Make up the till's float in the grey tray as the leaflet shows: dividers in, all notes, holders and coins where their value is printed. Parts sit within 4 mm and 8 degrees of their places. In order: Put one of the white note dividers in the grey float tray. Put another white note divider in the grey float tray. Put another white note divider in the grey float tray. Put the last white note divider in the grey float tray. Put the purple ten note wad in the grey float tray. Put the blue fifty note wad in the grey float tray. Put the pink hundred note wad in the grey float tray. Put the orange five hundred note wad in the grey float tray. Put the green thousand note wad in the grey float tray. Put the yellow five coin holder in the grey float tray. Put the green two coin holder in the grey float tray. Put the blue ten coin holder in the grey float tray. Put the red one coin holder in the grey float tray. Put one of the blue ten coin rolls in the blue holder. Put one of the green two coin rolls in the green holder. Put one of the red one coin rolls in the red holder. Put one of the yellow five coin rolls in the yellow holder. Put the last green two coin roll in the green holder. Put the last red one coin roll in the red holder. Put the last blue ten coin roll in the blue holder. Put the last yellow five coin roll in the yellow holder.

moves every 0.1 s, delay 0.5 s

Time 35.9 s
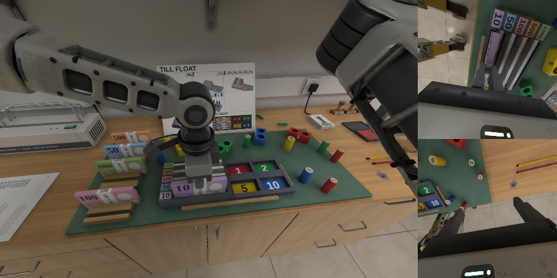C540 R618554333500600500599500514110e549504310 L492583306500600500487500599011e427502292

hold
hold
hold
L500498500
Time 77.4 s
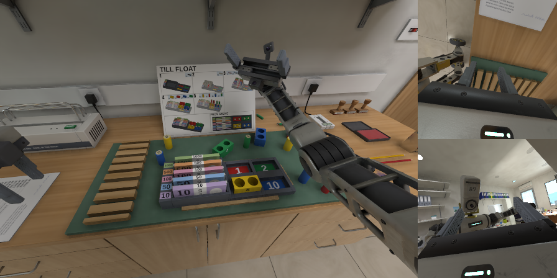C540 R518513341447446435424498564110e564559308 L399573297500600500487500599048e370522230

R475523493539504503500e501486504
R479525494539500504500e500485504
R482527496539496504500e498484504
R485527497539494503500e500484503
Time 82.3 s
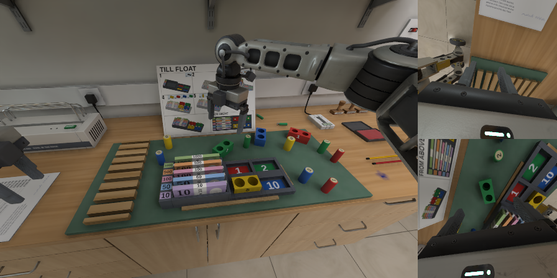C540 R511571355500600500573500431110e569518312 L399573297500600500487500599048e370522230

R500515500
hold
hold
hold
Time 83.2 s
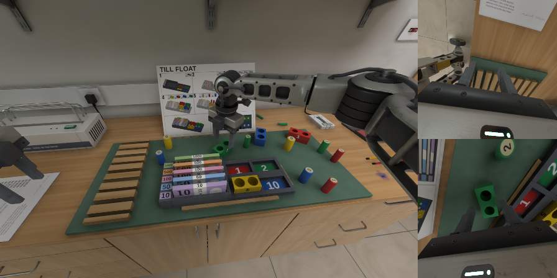C540 R511591355500600500573500431058e570528313 L399573297500600500487500599048e370522230

hold
R500508499
R501515499
R501517499
R501514500
R500509500
hold
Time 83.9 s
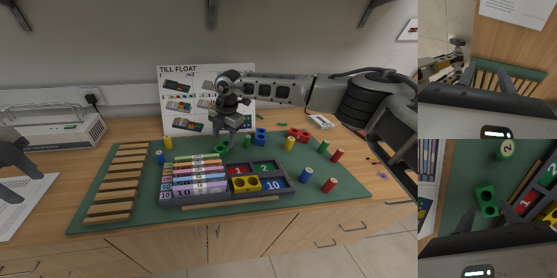C540 R512590355500600500573500431058e570528313 L399573297500600500487500599048e370522230

hold
R500500500500500500460
R500500500500500500460
R500500500500500500460
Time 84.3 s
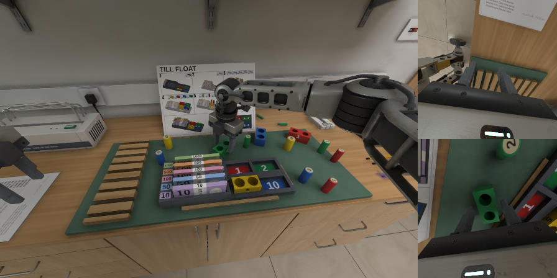C540 R512596355500600500573500431058e570531313 L399573297500600500487500599048e370522230

R500500500500500500490
R501498499500501500490
R505489497500503500490
R511480494500506500500
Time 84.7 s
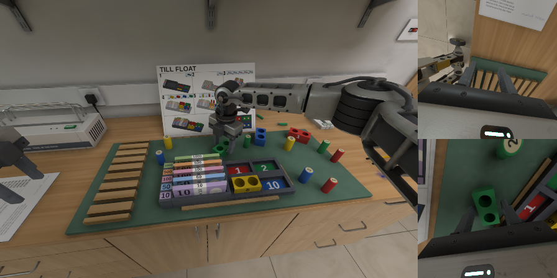C540 R512597355500600500573500431056e570531313 L399573297500600500487500599048e370522230

R519479489500511500500
R526482485499515500500e529487490
R530486482499517500500e532487487
R531489482499518500500e531491486
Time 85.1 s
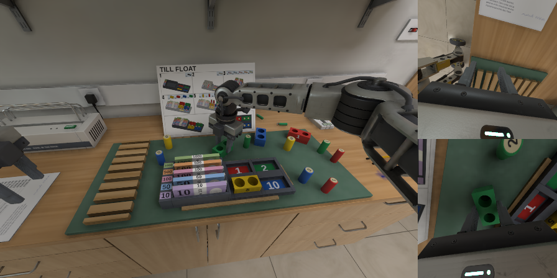C540 R512597355500600500572500431039e570531313 L399573297500600500487500599048e370522230

R531492482500518499500
R531494482500517500500
R531496482500517500500
R530498483499517500500
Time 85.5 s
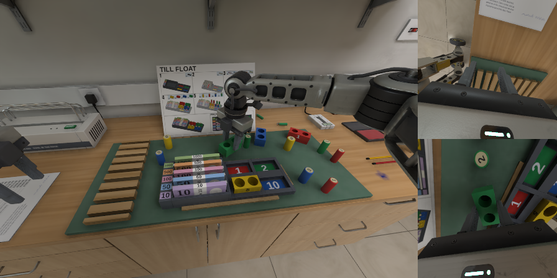C540 R519589351500600500561501421039e579526310 L399573297500600500487500599048e370522230

R528503484499516500500
R524508486499514500500
R515513491500509499500
R506516496500504499500
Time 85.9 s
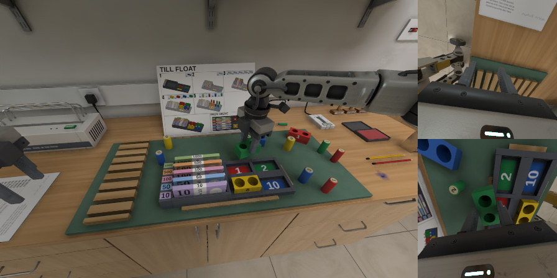C540 R533585343500600501539501408039e593523303 L399573297500600500487500599048e370522230

R501511499
hold
hold
R501502500
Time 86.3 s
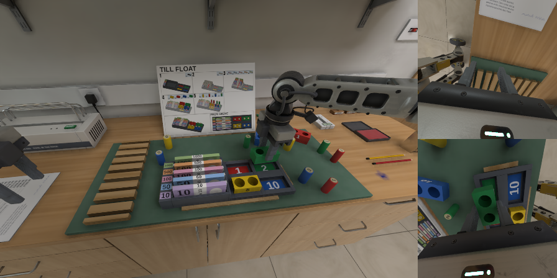C540 R545586336499600500516500401039e604524295 L399573297500600500487500599048e370522230

R501505500500499500500
R501509499
R500511499
R500510500
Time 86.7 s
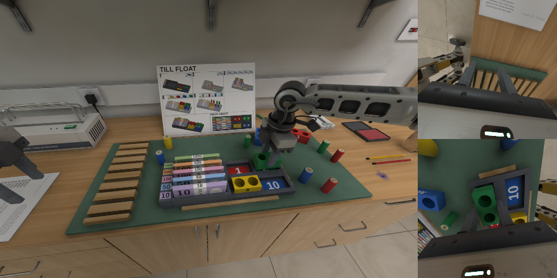C540 R546591335500600500512500401039e605526294 L399573297500600500487500599048e370522230

R500506500500500500510
R500503500500500500509
hold
hold
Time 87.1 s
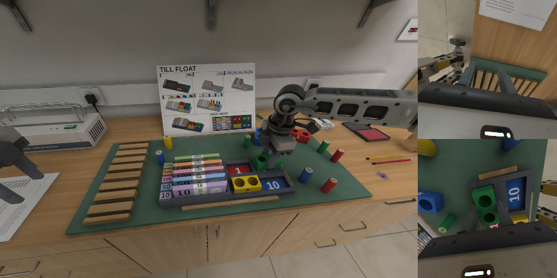C540 R547594335500600500513500401039e605527294 L399573297500600500487500599048e370522230

hold
R500498500
R500494500
R500485502500499500500
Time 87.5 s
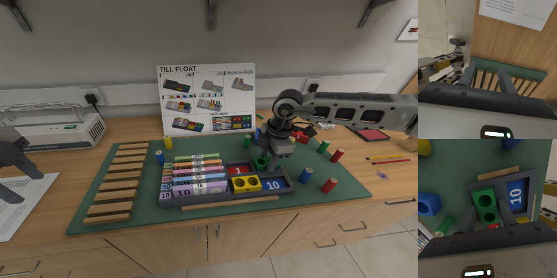C540 R547596335500600500513500401048e605528294 L399573297500600500487500599048e370522230

R501477504500496500500
R502478511500490500500
R503485517500485500509
R502491521500483500500
R502494521500482500500
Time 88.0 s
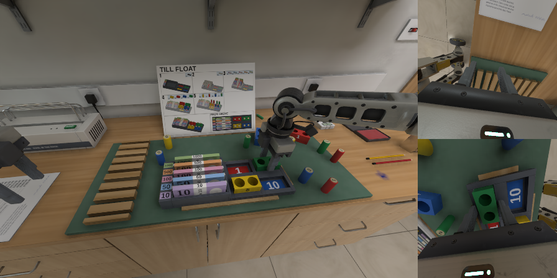C540 R547594335500600500513500401048e605528294 L399573297500600500487500599048e370522230

R503496520500482500500e491494507
R503497520500483500500e491496507 Le500497499
R503497521500483500500
R503498521500482500500
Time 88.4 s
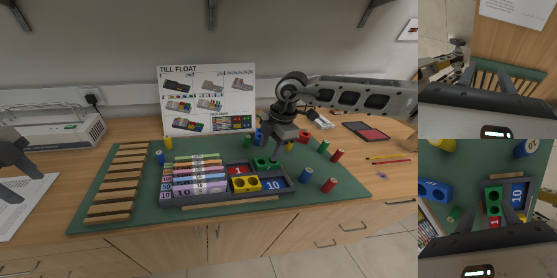C540 R548586340500600500529500404057e604525295 L399573297500600500487500599048e370522230

R503499521500482500500
R502500520501482500500
R503500520501482500500
R503500520500482500500
